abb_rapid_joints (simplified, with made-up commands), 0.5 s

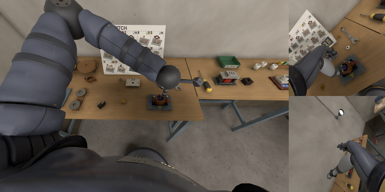R joints -34 58 94 141 70 -67 115, 357 -444 1327, 90 43 -4, 43 -90 0, 96, tips 15 -12 123, 21 106 124, 4 106 125, -13 107 122, -28 104 102. L joints 107 14 -110 120 62 -84 117, 450 -3 979, 0 0 -100, -99 -11 0, 44, tips 15 -17 124, 21 -76 125, 4 -75 125, -12 -76 121, -27 -78 110. Torso joints 695. Head 14 56. Camera 118 16 1394, 54 13 -83, 24 -97 0
T_ROB_R: MoveAbsJ [-33.7,58.0,93.6,140.9,70.0,-67.0,115.5], v10, fine, tool0;
T_ROB_R: g_MoveTo 96.0;
T_ROB_R: Set_thumb [14.9,-12.0,123.1];
T_ROB_R: Set_index [21.1,105.6,124.2];
T_ROB_R: Set_middle [3.9,106.3,125.3];
T_ROB_R: Set_ring [-12.5,106.7,121.6];
T_ROB_R: Set_little [-28.2,104.4,102.2];
T_ROB_L: MoveAbsJ [107.0,14.4,-109.7,120.1,61.9,-83.6,116.8], v10, fine, tool0;
T_ROB_L: g_MoveTo 43.9;
T_ROB_L: Set_thumb [15.2,-16.7,124.3];
T_ROB_L: Set_index [21.3,-76.3,125.2];
T_ROB_L: Set_middle [4.0,-74.9,125.4];
T_ROB_L: Set_ring [-12.2,-75.7,121.3];
T_ROB_L: Set_little [-27.4,-78.2,109.5];
Set_torso [694.7];
Set_head [13.9,56.0];

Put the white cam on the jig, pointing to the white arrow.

T_ROB_R: MoveAbsJ [-33.7,58.1,93.5,140.9,69.9,-67.0,115.5], v10, fine, tool0;
T_ROB_L: MoveAbsJ [106.0,22.5,-111.1,109.7,62.5,-52.8,70.4], v150, fine, tool0;
T_ROB_L: g_MoveTo 40.4;
T_ROB_L: Set_thumb [14.3,-19.1,124.3];
T_ROB_L: Set_index [21.3,-74.6,125.2];
T_ROB_L: Set_middle [4.0,-74.0,125.5];
T_ROB_L: Set_ring [-12.2,-74.7,121.3];
T_ROB_L: Set_little [-27.4,-77.2,108.5];
Set_head [13.8,56.0];
